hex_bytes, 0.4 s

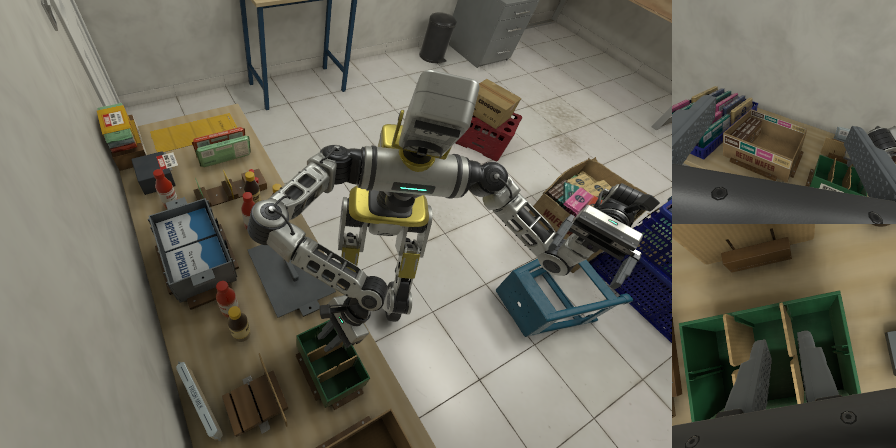R 60 928 303, -44 87 -25, -49 0 87, 25. L 535 570 354, -68 7 -73, -73 5 68, 110. Base. Camera 1067, 7 81 59, 100 -9 0

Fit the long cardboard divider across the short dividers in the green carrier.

A077A77D4A177F9461B91800800800800800800000800800800
